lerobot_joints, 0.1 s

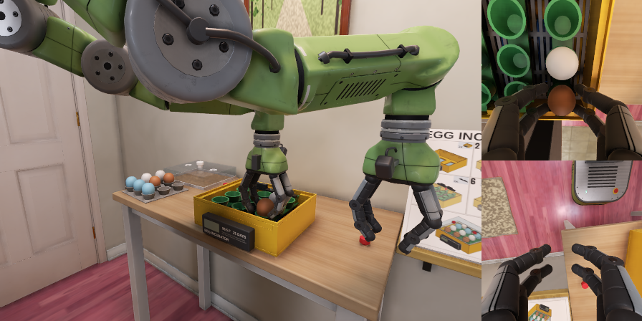R joints 24 -32 67 63 139 120 25, 396 -338 125, 0 0 -100, 0 100 0, 31, tips 18 -24 147, 18 23 147, -18 24 147, -18 -24 147. L joints -40 -10 62 34 147 105 -77, 410 -79 88, 0 0 -100, 10 -100 0, 40, tips 19 27 147, 18 -29 146, -18 -28 146, -18 26 146. Torso joints 847. Base. Camera -21 -409 320, 71 67 -21, 69 -73 0
{"right_j1.pos": 23.9, "right_j2.pos": -32.1, "right_j3.pos": 66.7, "right_j4.pos": 62.9, "right_j5.pos": 138.8, "right_j6.pos": 120.3, "right_j7.pos": 25.0, "right_grip.pos": 25, "right_thumb_x.pos": 18.5, "right_thumb_y.pos": -23.8, "right_thumb_z.pos": 146.8, "right_index_x.pos": 18.4, "right_index_y.pos": 23.4, "right_index_z.pos": 146.7, "right_middle_x.pos": -18.4, "right_middle_y.pos": 23.5, "right_middle_z.pos": 146.7, "right_ring_x.pos": -18.4, "right_ring_y.pos": -23.7, "right_ring_z.pos": 146.6, "left_j1.pos": -40.1, "left_j2.pos": -9.6, "left_j3.pos": 61.9, "left_j4.pos": 34.4, "left_j5.pos": 146.8, "left_j6.pos": 104.8, "left_j7.pos": -77.2, "left_grip.pos": 31, "left_thumb_x.pos": 19.0, "left_thumb_y.pos": 27.1, "left_thumb_z.pos": 146.6, "left_index_x.pos": 18.4, "left_index_y.pos": -28.6, "left_index_z.pos": 146.2, "left_middle_x.pos": -18.4, "left_middle_y.pos": -28.2, "left_middle_z.pos": 146.3, "left_ring_x.pos": -18.4, "left_ring_y.pos": 26.4, "left_ring_z.pos": 146.3, "t1.pos": 847.4, "forward.pos": 0.0, "left.pos": 0.0, "turn_left.pos": 0.0}

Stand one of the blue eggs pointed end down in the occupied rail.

{"right_j1.pos": 23.9, "right_j2.pos": -32.1, "right_j3.pos": 66.7, "right_j4.pos": 63.0, "right_j5.pos": 138.8, "right_j6.pos": 120.3, "right_j7.pos": 25.0, "right_grip.pos": 25, "right_thumb_x.pos": 18.5, "right_thumb_y.pos": -23.3, "right_thumb_z.pos": 146.6, "right_index_x.pos": 18.4, "right_index_y.pos": 23.4, "right_index_z.pos": 146.7, "right_middle_x.pos": -18.4, "right_middle_y.pos": 23.0, "right_middle_z.pos": 146.9, "right_ring_x.pos": -18.4, "right_ring_y.pos": -23.1, "right_ring_z.pos": 146.9, "left_j1.pos": -40.0, "left_j2.pos": -10.5, "left_j3.pos": 63.9, "left_j4.pos": 34.8, "left_j5.pos": 145.9, "left_j6.pos": 106.8, "left_j7.pos": -78.2, "left_grip.pos": 31, "left_thumb_x.pos": 19.0, "left_thumb_y.pos": 27.3, "left_thumb_z.pos": 146.5, "left_index_x.pos": 18.4, "left_index_y.pos": -27.6, "left_index_z.pos": 146.3, "left_middle_x.pos": -18.4, "left_middle_y.pos": -27.8, "left_middle_z.pos": 146.3, "left_ring_x.pos": -18.4, "left_ring_y.pos": 26.9, "left_ring_z.pos": 146.3, "t1.pos": 847.4, "forward.pos": 0.1, "left.pos": 0.0, "turn_left.pos": 0.0}
